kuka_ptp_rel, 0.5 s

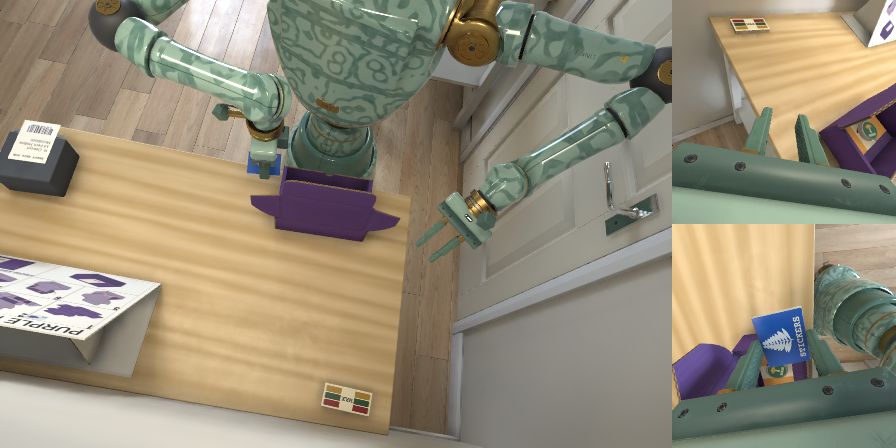R joints 91 23 -90 116 -133 111 -56, 378 -48 135, 2 -1 -100, -92 -40 -1, 54. L joints 9 107 -42 133 -14 -12 112, 404 342 129, 68 -38 -62, -40 -91 12, 30. Torso joints 338. Base. Camera 790 190 948, -39 -5 -92, -40 91 13

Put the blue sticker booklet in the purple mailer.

R: PTP_REL {A1 -4.38, A2 -19.12, A3 0.08, A4 -16.32, A5 -3.35, A6 0.64, A7 6.72}
R: GRIP(51.2)
L: PTP_REL {A1 0.07, A2 0.11, A3 0.01, A4 0.07, A5 0.04, A6 0.01, A7 0.05}
